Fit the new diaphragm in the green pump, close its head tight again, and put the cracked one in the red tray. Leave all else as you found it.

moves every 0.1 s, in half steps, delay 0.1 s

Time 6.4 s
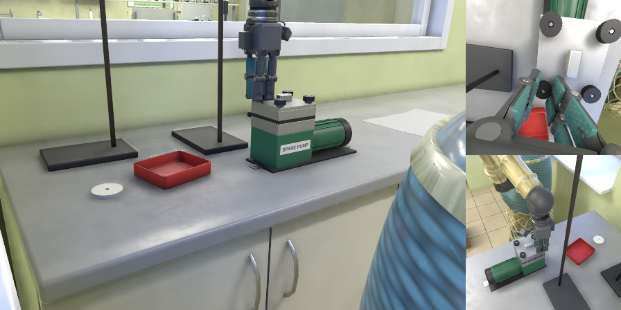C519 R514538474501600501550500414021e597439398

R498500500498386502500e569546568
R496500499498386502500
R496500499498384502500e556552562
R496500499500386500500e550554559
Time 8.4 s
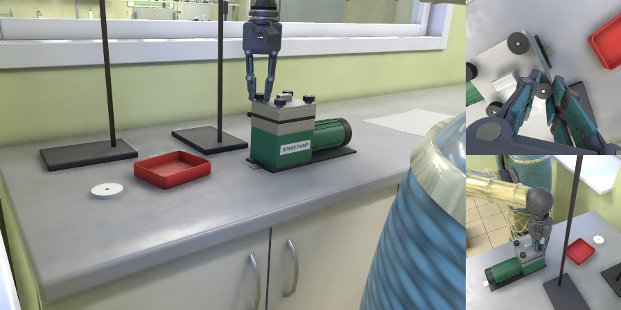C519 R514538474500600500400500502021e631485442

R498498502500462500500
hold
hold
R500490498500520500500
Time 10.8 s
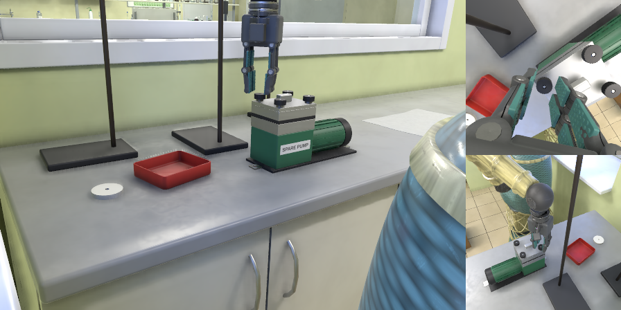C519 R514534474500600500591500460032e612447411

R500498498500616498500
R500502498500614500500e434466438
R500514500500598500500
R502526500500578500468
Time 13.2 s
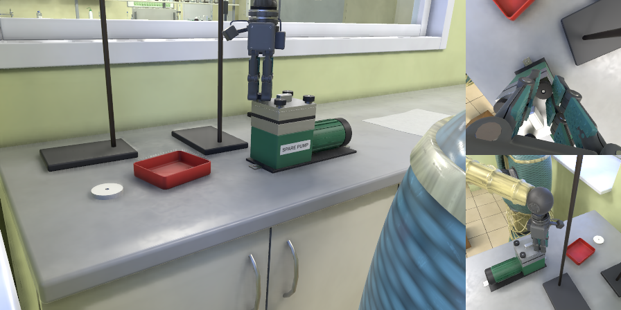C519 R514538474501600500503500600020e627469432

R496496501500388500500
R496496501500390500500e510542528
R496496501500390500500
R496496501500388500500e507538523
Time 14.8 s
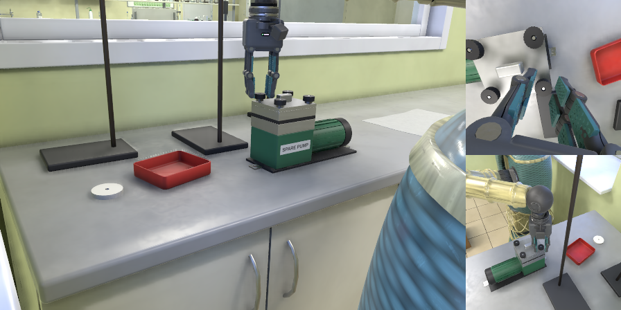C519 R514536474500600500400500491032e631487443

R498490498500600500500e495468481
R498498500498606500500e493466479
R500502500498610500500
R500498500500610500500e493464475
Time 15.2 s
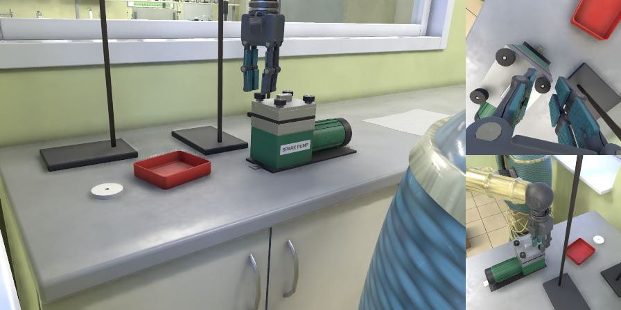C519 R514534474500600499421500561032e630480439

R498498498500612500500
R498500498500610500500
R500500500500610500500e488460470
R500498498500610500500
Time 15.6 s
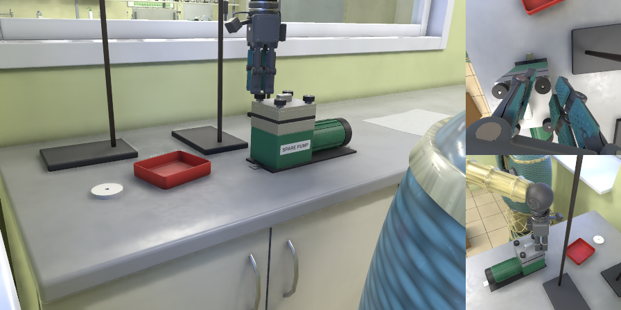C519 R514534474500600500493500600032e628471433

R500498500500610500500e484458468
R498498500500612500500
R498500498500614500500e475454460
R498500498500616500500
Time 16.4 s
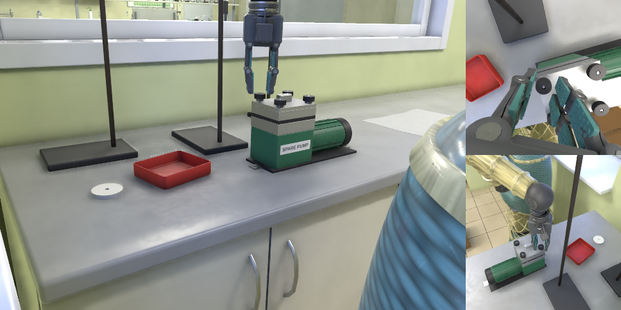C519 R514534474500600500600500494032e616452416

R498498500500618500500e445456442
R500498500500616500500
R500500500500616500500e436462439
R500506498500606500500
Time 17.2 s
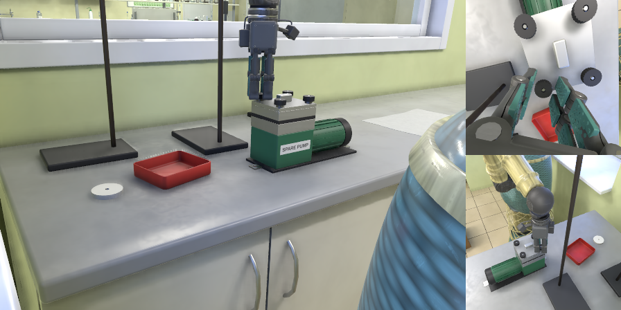C519 R514538474500600500504500400032e592437394

R502498498500500500500
hold
hold
hold
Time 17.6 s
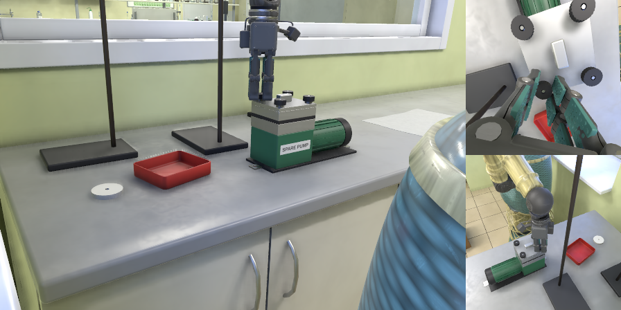C519 R514538474500600500503500400021e591437393

hold
R498500500500478500500
R498500500500430500500e547516541
R498500500500394500500e572528561
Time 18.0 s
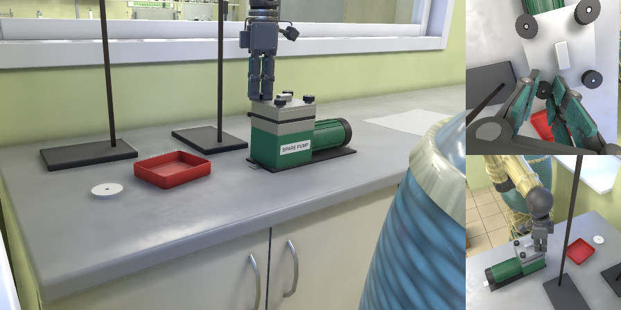C519 R514538474500600500516500401021e592437394

R498500500500382502500
R498500498500378502500e573544569
R496500497500378500500
R496500497500378502500e563554567
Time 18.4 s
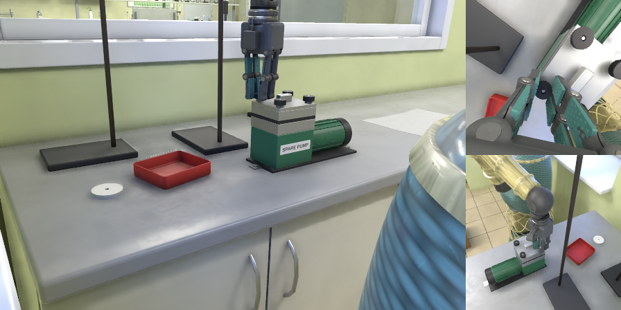C519 R514538474501600500586500449021e607444406

R496498497498378500500
R498498500498380500500e548556559
R498498498500384502500
R498498498500384502500e539554552
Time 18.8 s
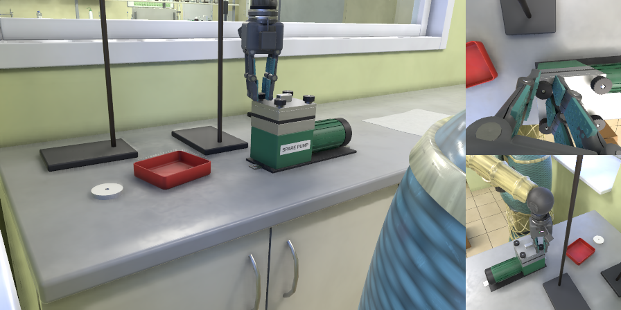C519 R514538474501600500594499535021e618455419

R498498498500386500500
R498498500500386500500e528552544
R498498500500386500500
R498498500500386500500e521550537
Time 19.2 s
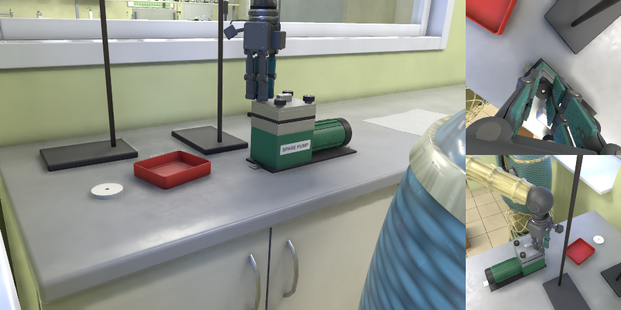C519 R514538474501600500535500594021e625465429

R498498500500388500500
R498498500500392500500e514542528
R498498500500392500500
R500498500500390500500e513540526
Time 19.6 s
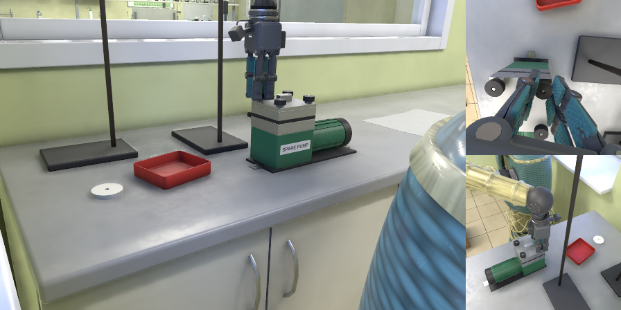C519 R514538474501600500455500589021e629475436

R500496500500390500500
R500496500500392500500e507536523
R500496500502392500500
R500496500502392500500e503532519
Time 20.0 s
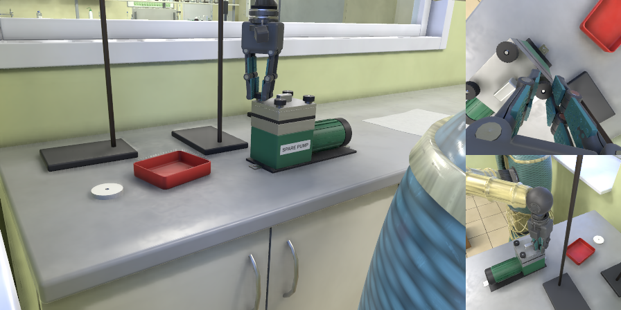C519 R514538474500600500404500528021e631483441

R500496500502408500511
R500496500502450500500
hold
hold
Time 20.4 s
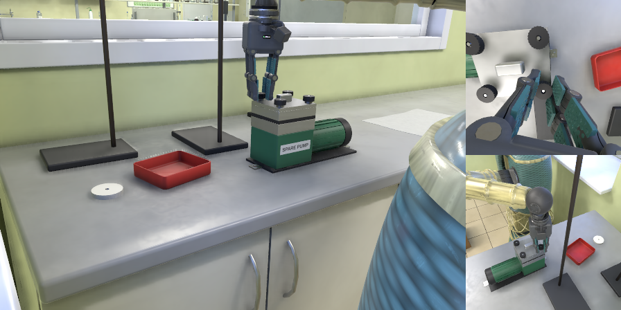C519 R514538474500600499403500475021e632488444

hold
hold
hold
hold
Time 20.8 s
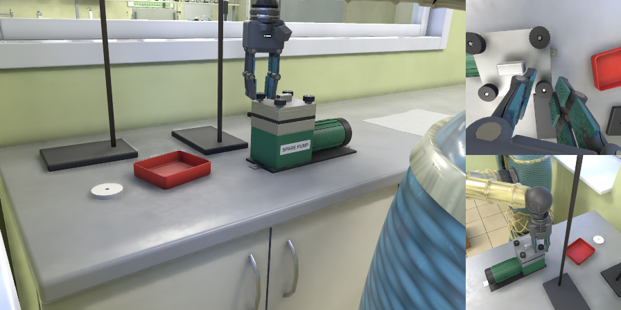C519 R514537474500600500403500475032e632488444

R498494500500512500500
R498480500500540500500e495486493
R498472498500568500500e494476487
R499482496500590500500e495468481
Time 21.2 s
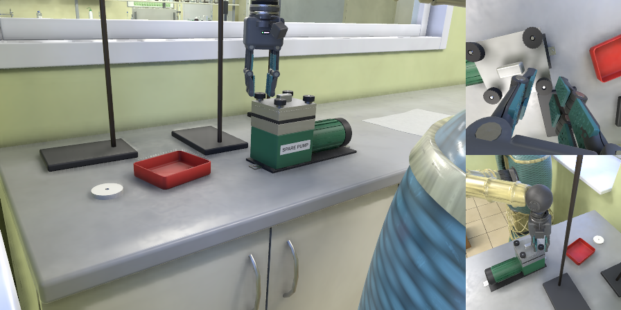C519 R514535474500600500400500496032e631487443

R498496498498602500500e495466479
R498500500498608500500
R500500500500610500500e493464477
R498498498500610500500
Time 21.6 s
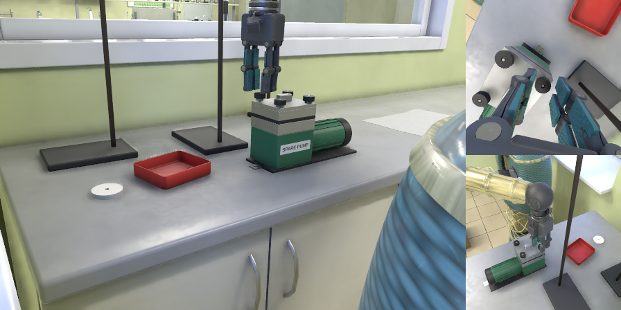C519 R514534474500600499425501566032e630479439

R500498498500610502500e491464475
R498498500500612500500
R500500500500610500500e486460470
R498500498500610500500
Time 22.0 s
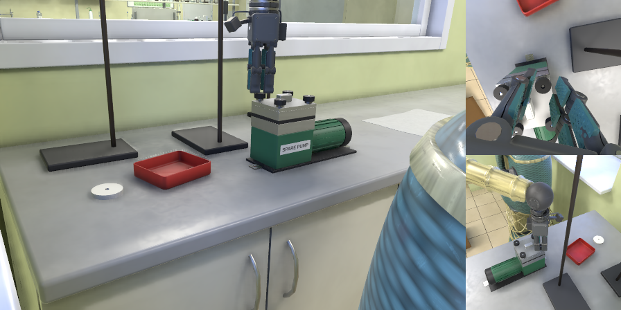C519 R514533474500600500498500600032e628471433

R498500498500612500500e482458467
R498498500500614500500
R500500500500614500500
R500498498500614500500e472452454
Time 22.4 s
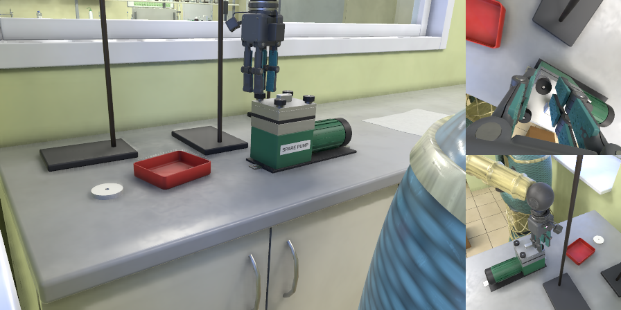C519 R514534474500600500574500568032e623461425

R500498498500616500500
R500500500500616500500e462454450
R498498500500616500500
R498498498500616500500e451454445
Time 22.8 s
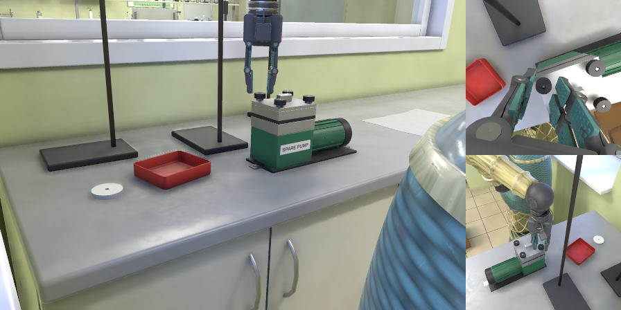C519 R514534474500600500599500487032e616451415

R498498498500616500500
R500500500500616500500e440458439
R500500500500616500500
R500510500500604500500e435472447
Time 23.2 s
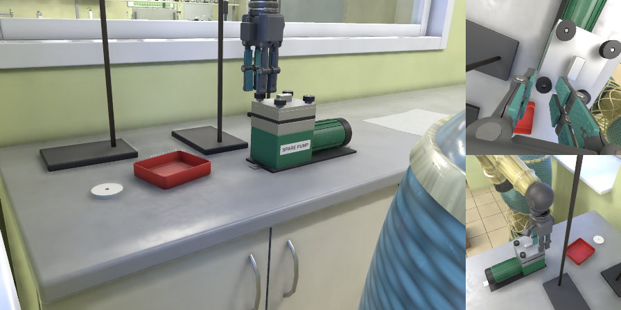C519 R514534474500600499553500415032e604441402

R500524498500584500468e443484462
R502524500500554498500e463492479
R500512500e485496492
Re496498497
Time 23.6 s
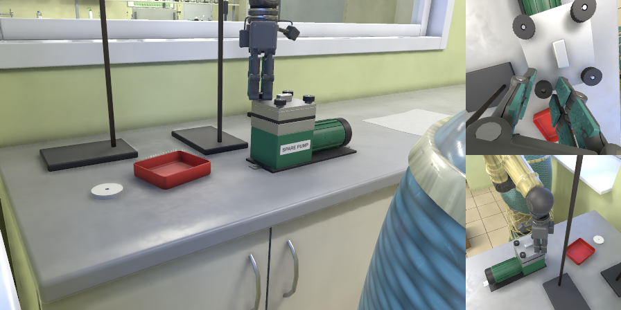C519 R514537474500600500503500400032e592437393

hold
R500500500500500500500
hold
hold
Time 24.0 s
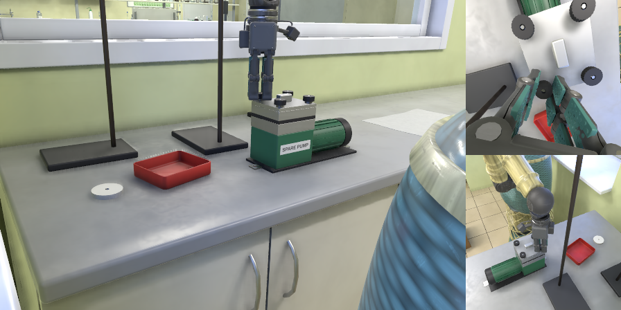C519 R514537474500600500503500400021e591437393

R500500498500452500500
R498500498500404500500e567526554
R498500498500384502500
R498498500498384502500
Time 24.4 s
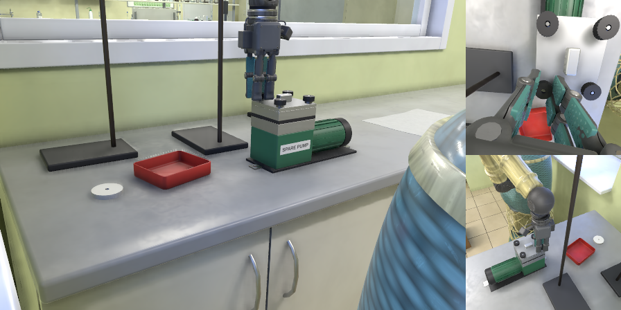C519 R514537474501600500546500411021e598439398

R498498500498382502500e570544566
R498498500500382502500e567550568
R498498500500384502500
R498498500500384500500e550554559
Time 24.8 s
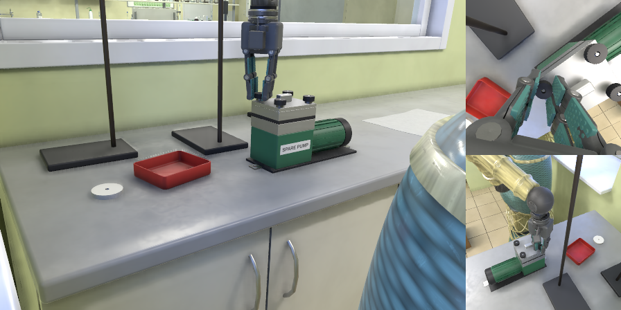C519 R514538474501600500598500479021e612448411

R498498500500384500500
R498498500498382500500e539556554
R498498500500384500500
R498498500500384500500e528552544
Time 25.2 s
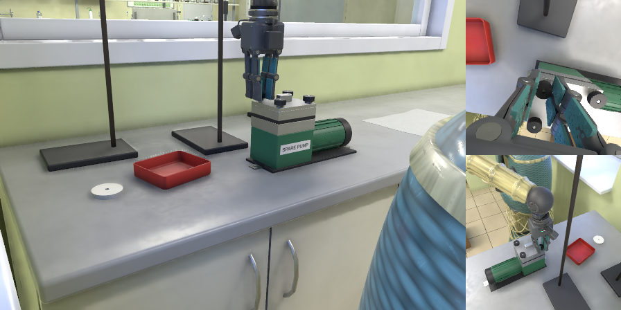C519 R514538474501600500579499561021e621459423

R498498500500386500500
R498498500500388500500e521546537
R498498500500388500500
R498496500500388500500e516544532
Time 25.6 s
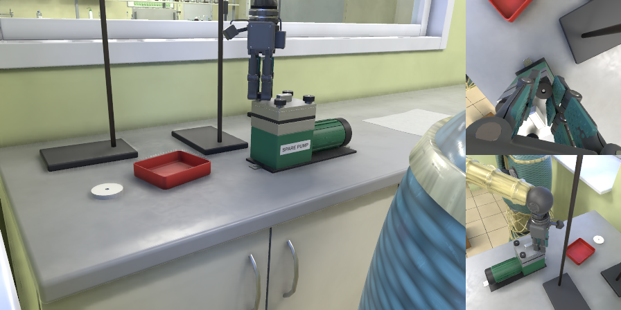C519 R514538474501600500507500600021e627469431

R498496500500388500500
R498496500500390500500e510540528
R498496500502390500500
R498496500500394500500e509536521
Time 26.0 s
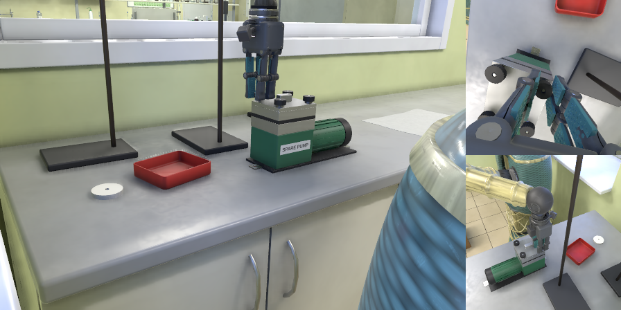C519 R514538474501600500431501572021e630478438

R498494500500394500500
R498490500502396500500e505532519
R498490498502396500500e505532519
R500492498500394500500e504528517
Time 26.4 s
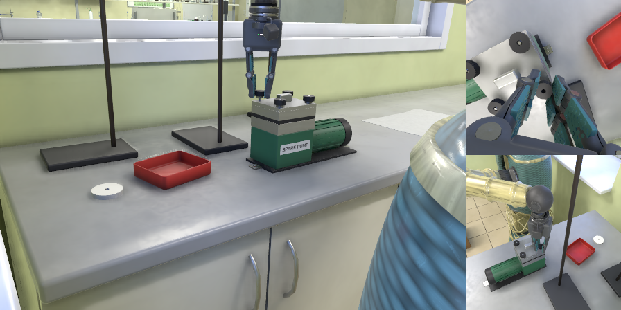C519 R514536474500600500400500502021e631485442

R500494500500404498500e500522512
R500494498500444500500
R498498498500480500500
hold
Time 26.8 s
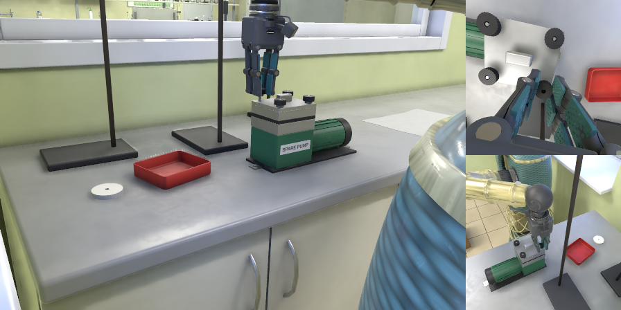C519 R514535474500600500414500449021e631490445

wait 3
R500498498
hold
hold
R500496498500502500500
R501480496500516500500
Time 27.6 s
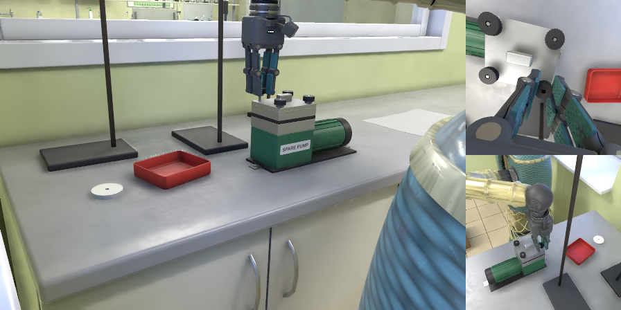C519 R514535474500600500414500449021e631490445

R501464492500534500500
R508464473500560500500
R517474452500584500500e522468475
R523484437498594500500e532470472
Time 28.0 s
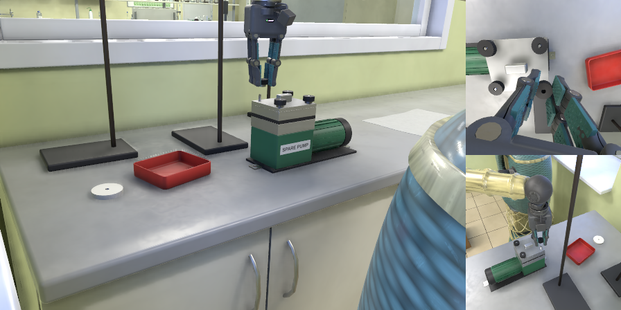C519 R516529470500600500402500481021e632485442

R526494429498594500500e537468467
R527498425498592500500e537468463
R529498423498594502500e538466461
R529500425498594502500e536464459
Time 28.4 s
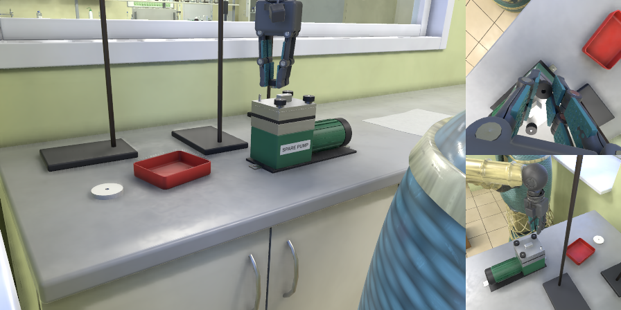C519 R522528455500600500413500549021e640478435

R529508425498596500500e532464458
R526516427498596500500e528466457
R520534440498598500500e520466460
R514560459498602500500e507470467
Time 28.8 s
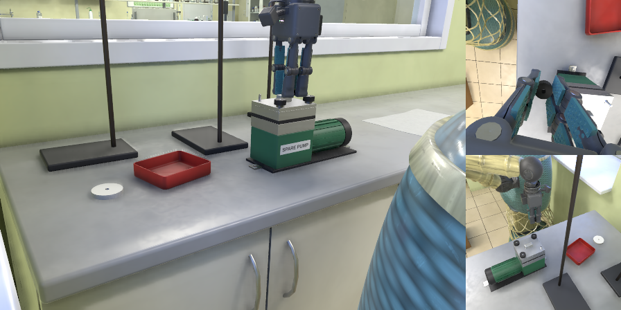C519 R528530439500600501467499594021e647471426

R507580479498604500500e495472475
R502588488498604502500
R501590492498604502500
R501594496500606500500e461462476
